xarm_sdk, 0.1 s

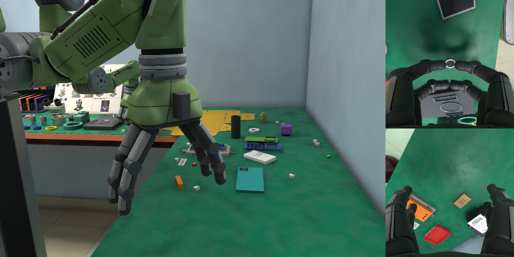R 449 -428 203, 0 0 -100, 84 54 0, 126, tips 18 -74 147, 18 74 147, -18 74 147, -18 -74 147. L 163 603 23, -16 8 -98, -44 -90 0, 12, tips 18 15 130, 18 -14 130, -18 -8 128, -18 8 128. Base. Camera 495 -839 398, -2 96 -27, 100 2 -3
right.set_servo_cartesian([449.4, -428.2, 202.5, -179.9, 0.0, 122.9])
right.set_gripper_position(850)
right.move_thumb(18.4, -73.8, 146.7)
right.move_index(18.4, 73.7, 146.7)
right.move_middle(-18.4, 73.7, 146.7)
right.move_ring(-18.4, -73.7, 146.7)
left.set_servo_cartesian([162.6, 602.7, 22.6, -179.9, 10.4, -26.1])
left.set_gripper_position(82)
left.move_thumb(18.4, 14.6, 130.3)
left.move_index(18.4, -13.6, 130.4)
left.move_middle(-18.4, -7.8, 127.7)
left.move_ring(-18.4, 7.8, 127.7)
base.move(0.0, 0.0, 0.0)

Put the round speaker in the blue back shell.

right.set_servo_cartesian([449.5, -428.5, 202.3, -179.9, -0.1, 122.9])
right.move_index(18.4, 73.6, 146.7)
right.move_middle(-18.4, 73.6, 146.7)
left.set_servo_cartesian([211.5, 598.2, 45.1, -179.9, 10.4, -31.7])
left.set_gripper_position(0)
left.move_thumb(18.4, 10.5, 128.3)
left.move_index(18.4, -7.6, 128.3)
left.move_middle(-18.4, -7.5, 127.6)
left.move_ring(-18.4, 7.4, 127.6)
base.move(-0.1, 0.0, 0.0)
